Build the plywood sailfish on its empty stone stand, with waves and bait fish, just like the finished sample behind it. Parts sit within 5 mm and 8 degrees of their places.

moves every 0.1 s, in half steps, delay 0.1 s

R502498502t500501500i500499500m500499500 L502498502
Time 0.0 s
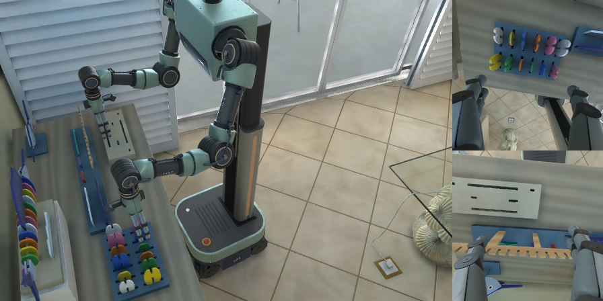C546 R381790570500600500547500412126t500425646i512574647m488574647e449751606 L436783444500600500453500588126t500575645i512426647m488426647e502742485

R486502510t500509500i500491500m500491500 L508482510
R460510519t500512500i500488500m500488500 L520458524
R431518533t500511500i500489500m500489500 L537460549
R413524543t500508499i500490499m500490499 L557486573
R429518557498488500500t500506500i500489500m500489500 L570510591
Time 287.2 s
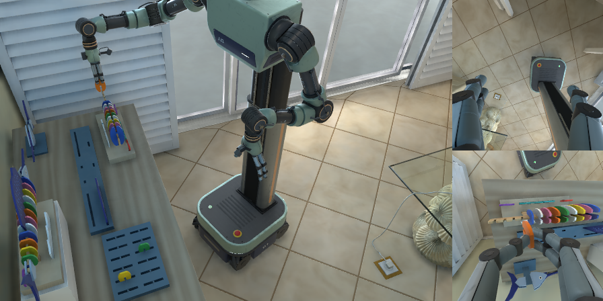C546 R370774627508598481537479409000t500497642i512513647m488514647e435721676 L534788512500600500435500576126t500575645i512426647m488426647e600750553

hold
hold
hold
R512522496496500498500
R518548494494500498500
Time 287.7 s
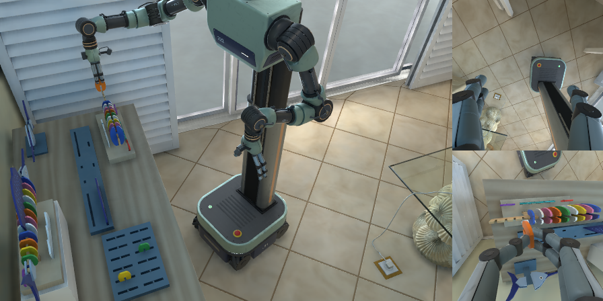C546 R370774627508598481537479409000t500497642i512513647m488514647e436721676 L534788512500600500435500576126t500575645i512426647m488426647e599750553

R516560496494500498500
R506552500498500500500
R504532500
hold
hold
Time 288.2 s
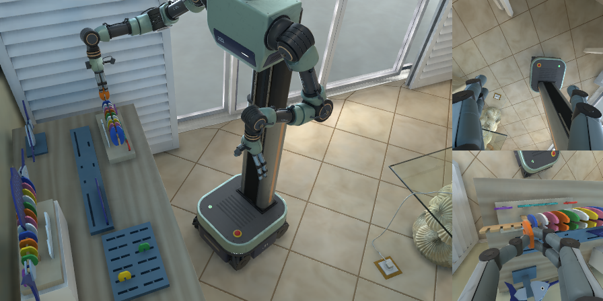C546 R372786626509597478536476410000t500497642i512513647m488514647e438726674 L534788512500600500435500576126t500575645i512426647m488426647e599750553

hold
R502510502
R502526502
R502540500
R502542498500500500500
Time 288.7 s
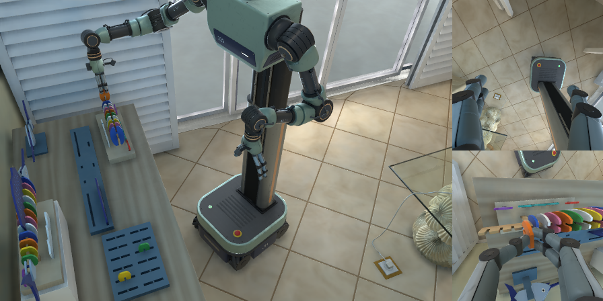C546 R372790626509597478536476410000t500497642i512513647m488514647e439728672 L534788512500600500435500576126t500575645i512426647m488426647e599750553

R502542498
R502534500
R502520500
hold
hold
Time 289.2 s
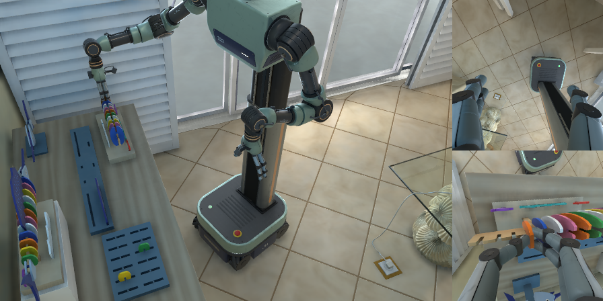C546 R372799626510597478536476410000t500497642i512513647m488514647e440731668 L534788512500600500435500576126t500575645i512426647m488426647e599750553

hold
Rt500488503i500502499m500502500
Rt500481504i500503499m500503500
Rt500478504i500505499m500504500
Rt500491502i500503500m500502500
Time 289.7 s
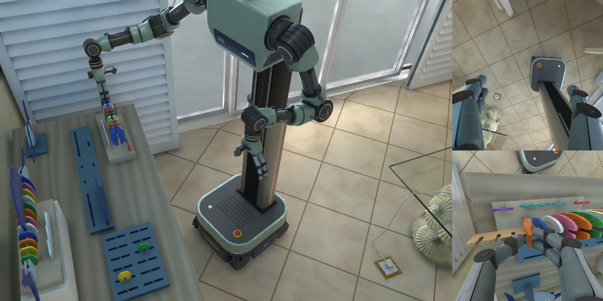C546 R372798626509597478536476410016t500482645i512516646m488515646e440731669 L534788512500600500435500576126t500575645i512426647m488426647e599750553

R504500502t500500501i500500501m500499500
Rt500508499i500498501
Rt500510498
Rt500514497
Rt500517496
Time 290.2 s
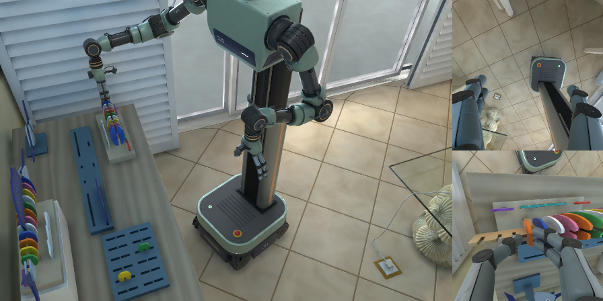C546 R372799627509597478536476410014t500485646i512516647m488516647e440731669 L534788512500600500435500576126t500575645i512426647m488426647e599750553

Rt500519494i500498499m500497499
Rt500518493i500495499m500495499
Rt500505497m500495499
Rt500494500i500494498m500494498
Rt500485502i500493498m500492498
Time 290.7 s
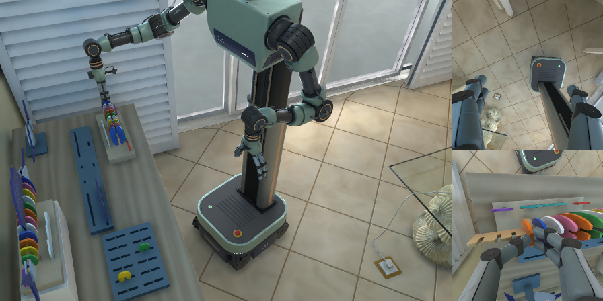C546 R372799626510597478536476410003t500495643i512515647m488515647e440731669 L534788512500600500435500576126t500575645i512426647m488426647e599750553

Rt500482502i500493497m500493497
R502496502t500484502i500496498m500496498
R502494502t500497501i500500499m500500499
R502494502t500507501i500505501m500505501
Ri500506502m500506502
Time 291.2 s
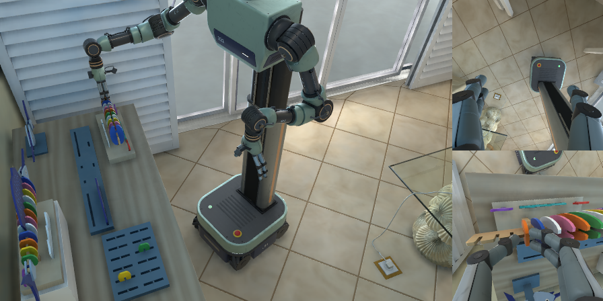C546 R372798626509597478536476410014t500482646i512512645m488512645e440731669 L534788512500600500435500576126t500575645i512426647m488426647e600750553

Ri500507503m500507503
Ri500503502m500502502
Ri500499500m500499500
hold
Rm500498499
hold
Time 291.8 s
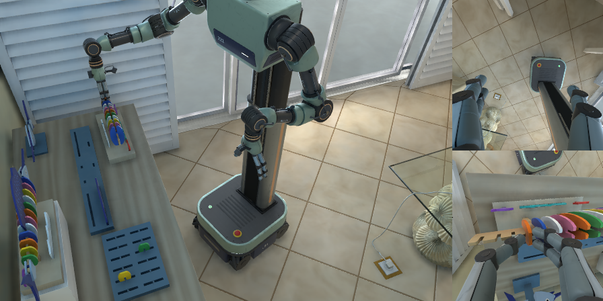C546 R372798626510597478536476410011t500488646i512515647m488515647e440731669 L534788512500600500435500576126t500575645i512426647m488426647e599750553

hold
hold
hold
hold
hold
hold
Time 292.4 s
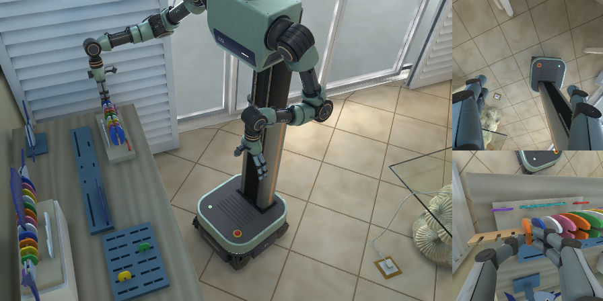C546 R372798626510597478536476410010t500488646i512515647m488515647e440731669 L534788512500600500435500576126t500575645i512426647m488426647e599750553

hold
R502474500t500495500i500501500m500501500
R502450496500502500500
R498432478502514500500
R495438454502528500500t500498500m500501500
R487474428502544500500
